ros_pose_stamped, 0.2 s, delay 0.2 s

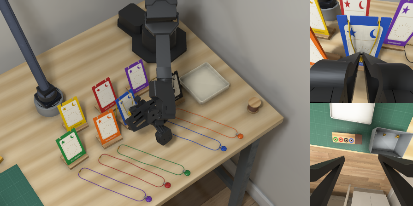R 396 -470 200, -2 -2 -100, -6 100 -2, 66. L 251 155 66, -76 -1 -65, 1 100 -3, 4. Camera 1006 -452 1454, -42 40 -81, 70 71 -2
right_pose: {position: {x: 0.3955, y: -0.4703, z: 0.2000}, orientation: {x: 0.032, y: -0.999, z: 0.008, w: 0.010}}
right_gripper: {position: 0.0660}
left_pose: {position: {x: 0.2514, y: 0.1555, z: 0.0663}, orientation: {x: -0.011, y: -0.910, z: 0.010, w: 0.415}}
left_gripper: {position: 0.0042}

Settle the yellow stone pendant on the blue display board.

right_pose: {position: {x: 0.3957, y: -0.4703, z: 0.1998}, orientation: {x: 0.031, y: -0.999, z: 0.007, w: 0.010}}
left_pose: {position: {x: 0.2515, y: 0.1555, z: 0.0664}, orientation: {x: -0.011, y: -0.909, z: 0.009, w: 0.416}}
left_gripper: {position: 0.0000}
